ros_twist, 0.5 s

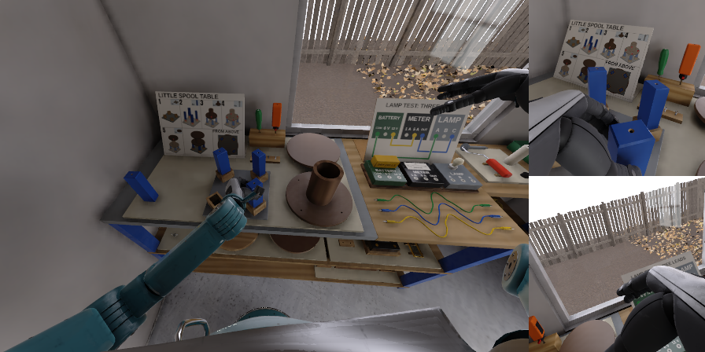R 458 -423 454, 58 58 -57, 70 -71 0, 96, tips 15 -12 123, 21 106 124, 4 106 125. L 494 -3 147, 42 -57 -70, -81 -59 -1, 46, tips 15 -16 124, 21 -77 125, 4 -77 125. Base. Head -6 48. Camera 126 -8 626, 66 -7 -74, -10 -99 0

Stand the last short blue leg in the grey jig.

right_twist: {linear: {x: 0.000, y: 0.000, z: 0.000}, angular: {x: 0.00, y: 0.00, z: 0.00}}
right_gripper: {position: 0.096}
right_thumb: {thumb_x: 0.000, thumb_y: 0.000, thumb_z: 0.000}
right_index: {index_x: 0.000, index_y: 0.000, index_z: 0.000}
right_middle: {middle_x: 0.000, middle_y: 0.000, middle_z: 0.000}
left_twist: {linear: {x: -0.020, y: 0.090, z: 0.127}, angular: {x: 0.00, y: -0.03, z: 0.10}}
left_gripper: {position: 0.065}
left_thumb: {thumb_x: 0.000, thumb_y: 0.019, thumb_z: 0.000}
left_index: {index_x: 0.000, index_y: -0.020, index_z: 0.000}
left_middle: {middle_x: 0.000, middle_y: -0.020, middle_z: 0.000}
cmd_vel: {linear: {x: 0.000, y: 0.000}, angular: {z: 0.000}}
head: {pan: 0.00, tilt: 0.00}
